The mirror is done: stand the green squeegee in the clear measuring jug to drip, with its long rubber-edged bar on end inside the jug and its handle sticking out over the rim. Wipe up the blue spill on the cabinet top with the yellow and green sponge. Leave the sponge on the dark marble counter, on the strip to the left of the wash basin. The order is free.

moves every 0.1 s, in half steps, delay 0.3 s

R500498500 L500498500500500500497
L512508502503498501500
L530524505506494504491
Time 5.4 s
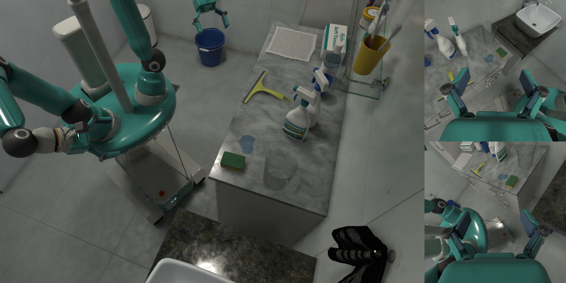C558 R424669362571556542528532410096e342631397 L499661473533554423411491456096e410628501

L552544506508490510500
L570562508514488512494
L578570506515486511500
L578572506515484511493
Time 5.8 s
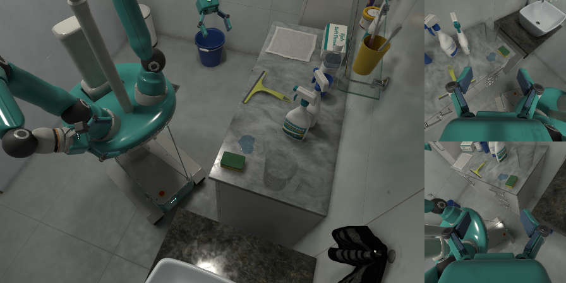C558 R424669362571556542528532410096e342631397 L507669474534560427413489451086e416628504

L578574506515484511500
L578576506517484510493
L578576506517484510500
L578576505515484509493
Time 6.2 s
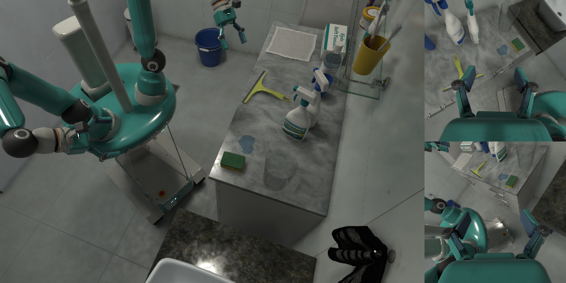C558 R424669362571556542528532410096e342631397 L523683475535569437419488442075e432628510

L578576505514482507500
L576576505516482506497
L574578506516484506500
L574580506514484507500
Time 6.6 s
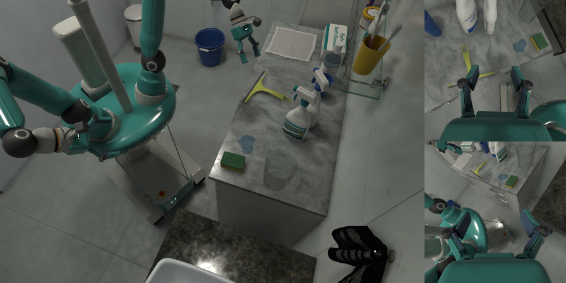C558 R424669362571556542528532410096e342631397 L540701476536579450428489432064e452631510

L574580506513484505500
L571580505512484504500
L570582506512482504500
L568582507512482502500
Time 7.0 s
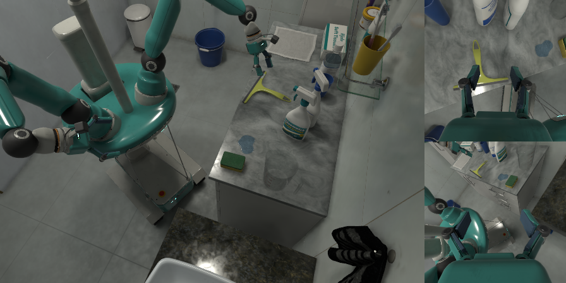C558 R424669362571556542528532410096e342631397 L559721477536586464438494422062e471638508

L556568505509486501500
L541550505507490501500
L524528505506494500500
L510508502
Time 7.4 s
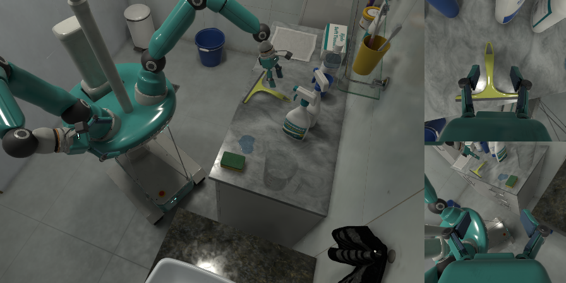C558 R424669362571556542528532410096e342631397 L571736478537589474446498416062e487650504

hold
hold
hold
hold
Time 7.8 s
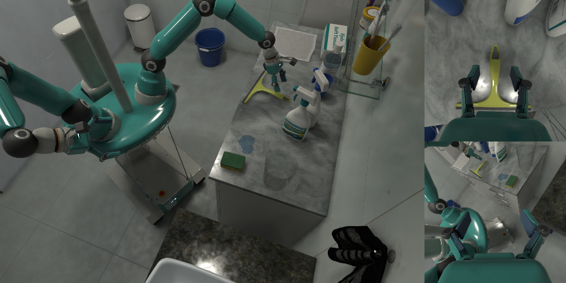C558 R424669362571556542528532410096e342631397 L574740478538590477448500414062e490653503

hold
L499496503
hold
hold
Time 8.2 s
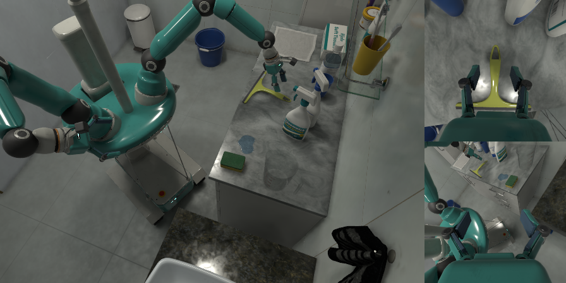C558 R424669362571556542528532410096e342631397 L574740478538590477448501414062e490653503

L500500500
L503520497
L508542494499500503500
L514558492
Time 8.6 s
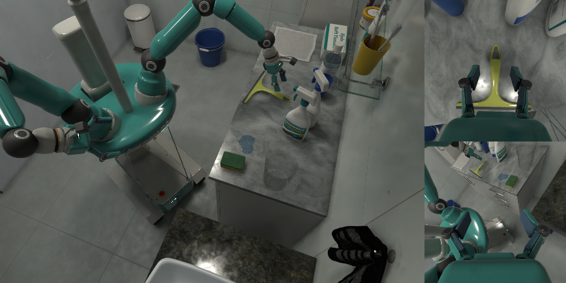C558 R424669362571556542528532410096e342631397 L574741479538590477448501414062e490653503

L516562491
L514548492
L510530494501498497500
L505512496
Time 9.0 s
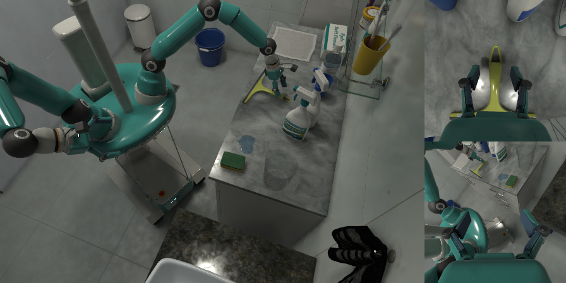C558 R424669362571556542528532410096e342631397 L577754477537590477448499415062e497660502

L499502498500500500500
L500498500
L501498502500500500460
L501496502500500500460
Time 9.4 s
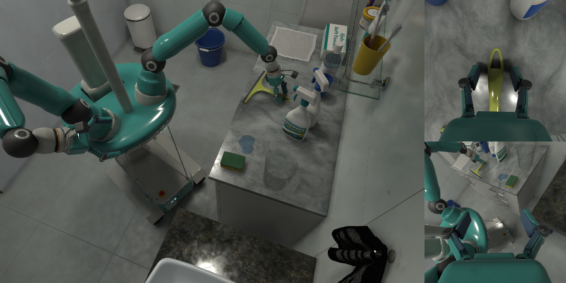C558 R424669362571556542528532410096e342631397 L578756476538590478449500414062e499663501

L498496501500500500460
L498496501500500500460
L500498500500500500460
L500498500500500500461
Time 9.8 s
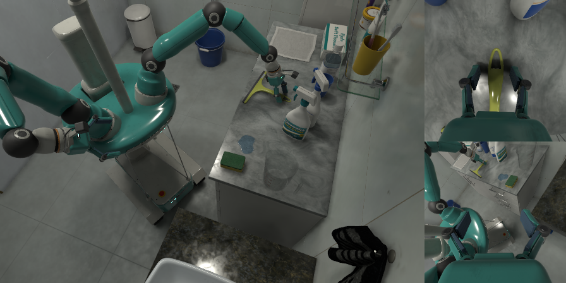C558 R424669362571556542528532410096e342631397 L579756476538590478449500414052e499663501

hold
hold
hold
hold
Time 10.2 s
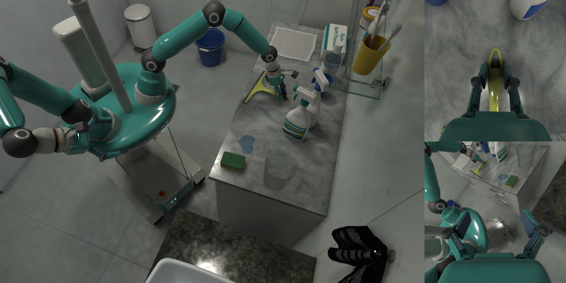C558 R424669362571556542528532410096e342631397 L579756476538590478449500414030e499663501

L500484500
L500470500
L498454501
L498446501
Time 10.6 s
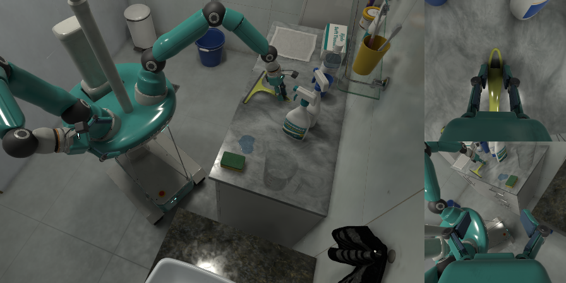C558 R424669362571556542528532410096e342631397 L579755476538590478449500414030e499662501

L500454500
L501468502
L501484502
hold
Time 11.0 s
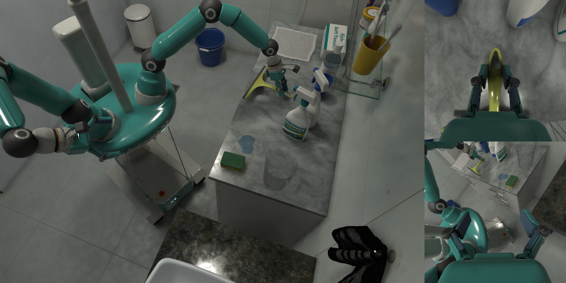C558 R424669362571556542528532410096e342631397 L578745476538590478449500414030e495658501

hold
hold
L484488492498504496500
L468476481498508490500
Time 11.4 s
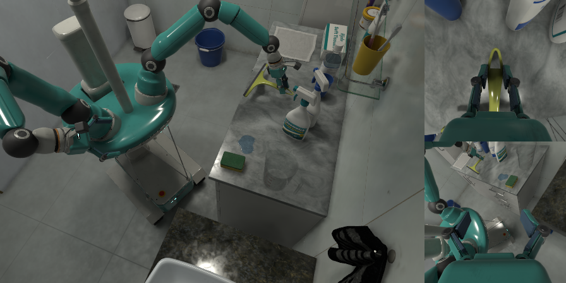C558 R424669362571556542528532410096e342631397 L579744476538590478449500414030e495657501

L451460466498514484500
L440452454497518482500
L437446446497520477500
L439444441496522476500
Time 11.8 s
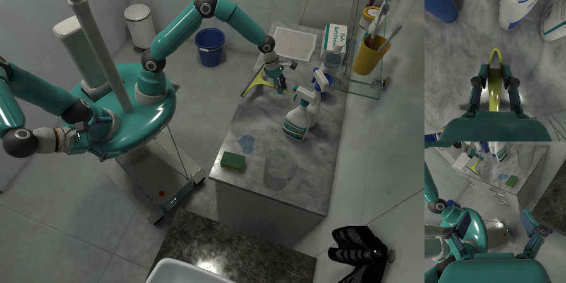C558 R424669362571556542528532410096e342631397 L572739472543587474444503418030e489651502

L443442437497522473500
L450442436499520472500
L458442435499520472500
L463442433501520471500
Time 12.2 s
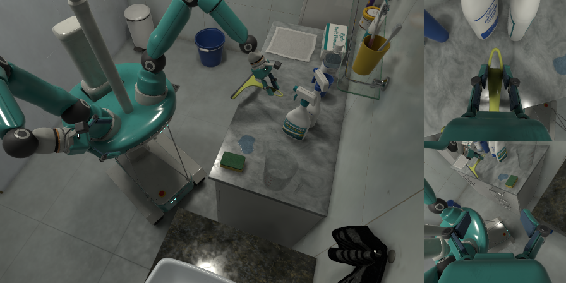C558 R424669362571556542528532410096e342631397 L558726457555575464432516428030e475640503

L470442432500520470500
L473440431500518470500
L479436429502516469500
L485436428502516469500
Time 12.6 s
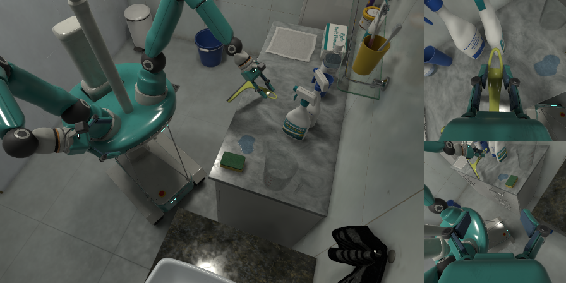C558 R424669362571556542528532410096e342631397 L551716445564563456428530438030e467635503

L491434426502516469500
L496432422502516469500
L496434417504514468500
L497436415501512467500
